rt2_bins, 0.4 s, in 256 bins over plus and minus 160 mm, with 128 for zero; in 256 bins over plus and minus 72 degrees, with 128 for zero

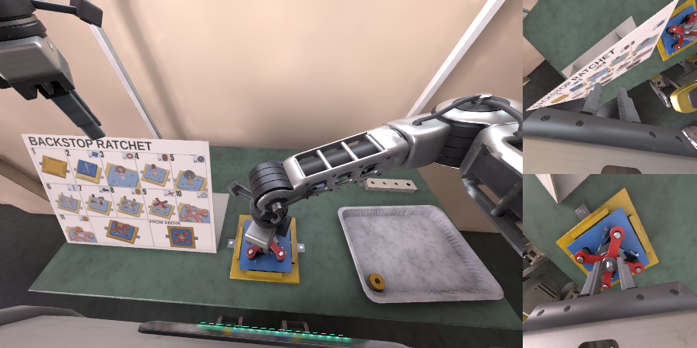R 275 3 75, 0 0 -100, 94 -34 0, 27. L 345 304 331, 0 0 -100, -73 -68 -1, 30. Base. Head 4 50. Camera 117 5 502, 64 4 -77, 7 -100 0

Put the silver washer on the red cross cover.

0 129 128 128 128 128 128 169 128 128 128 128 128 128 186 128 128 128 128 128
